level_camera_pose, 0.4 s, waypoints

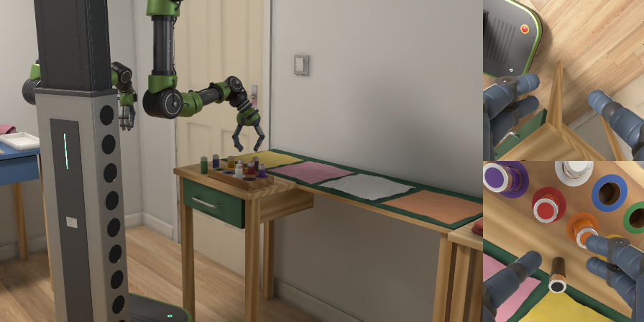R 26 432 1968, 0 100 0, -99 0 17, 40, tips 0 -29 145, 12 28 146, -12 29 146. L -476 384 2183, 0 100 0, 14 0 99, 45, tips 0 32 146, 12 -30 147, -12 -30 147. Base. Camera 1337, 0 24 97, 100 0 0
R506608742500600500401500517040t500500500i500500500m500500500 L381596796500600500514500599045t500500500i500500500m500500500 B500500500

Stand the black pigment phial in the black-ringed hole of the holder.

R513609758499600501401499512040 Li500501500m500501500
